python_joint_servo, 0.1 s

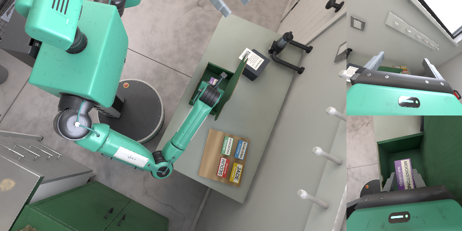R joints 52 15 -59 100 -121 78 -8, 561 95 94, 13 54 -83, 97 -24 0, 47. L joints 68 54 -24 132 69 -68 -124, 530 196 525, 79 -58 -19, -49 -78 39, 110. Torso joints 674. Base. Camera 433 -272 1046, -4 18 -98, 98 21 0
right.servo_j([0.907, 0.260, -1.030, 1.751, -2.109, 1.362, -0.136])
right.gripper.move(0.047)
left.servo_j([1.195, 0.949, -0.413, 2.296, 1.201, -1.178, -2.160])
left.gripper.move(0.110)
torso.move(0.674)
base.move(0.000, 0.000, 0.000)

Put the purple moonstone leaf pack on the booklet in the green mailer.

right.servo_j([0.875, 0.256, -1.053, 1.716, -2.136, 1.313, -0.162])
right.gripper.move(0.044)
